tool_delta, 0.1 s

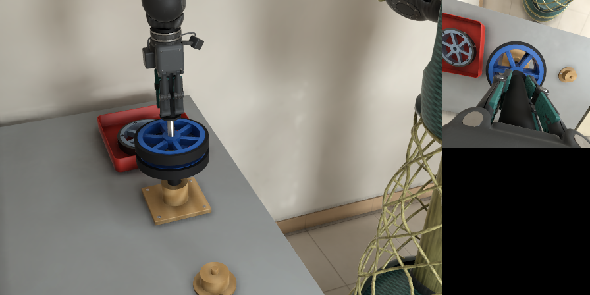R -115 590 1086, 0 100 0, 29 0 -96, 28. Camera 868, 0 55 84, 100 0 0

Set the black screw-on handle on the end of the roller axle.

R500501506500500500491
